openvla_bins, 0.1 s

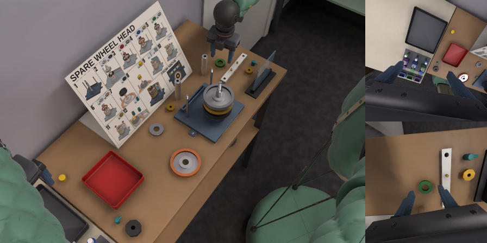R 149 -249 1341, 1 53 85, 88 40 -26, 59. L -324 174 743, 1 53 84, 47 -75 47, 110. Camera 1903, -1 -54 -84

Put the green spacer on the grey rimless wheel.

128 128 128 128 129 128 125 128 128 128 128 128 128 255
